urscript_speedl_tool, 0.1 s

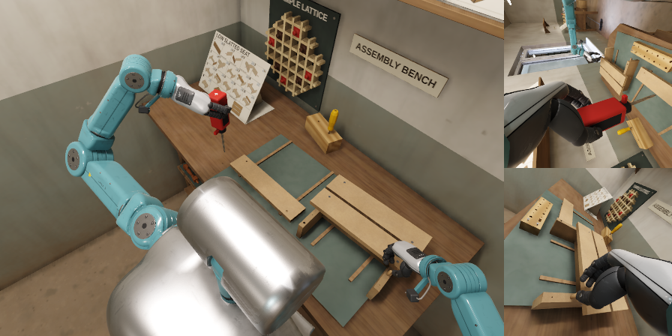R 392 808 317, -1 100 3, -19 -3 98, 17, tips 15 31 124, 24 63 125, 6 63 125. L -96 507 645, 50 61 61, -77 0 63, 36, tips 15 -21 124, 24 -72 126, 6 -71 125. Base. Camera 959, 0 77 64, 100 0 0

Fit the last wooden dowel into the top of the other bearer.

speedl(in_tool([0.170, 0.125, -0.061, 0.08, 0.03, -0.08]), a=5) # right
rq_move(209) # right
set_thumb([0.000, 0.000, 0.000]) # right
set_index([0.000, 0.000, 0.000]) # right
set_middle([0.000, 0.000, 0.000]) # right
speedl(in_tool([0.000, 0.000, 0.000, 0.00, 0.00, 0.00]), a=5) # left
rq_move(201) # left
set_thumb([0.000, 0.000, 0.000]) # left
set_index([0.000, 0.000, 0.000]) # left
set_middle([0.000, 0.000, 0.000]) # left
set_base([0.000, 0.000, 0.00])
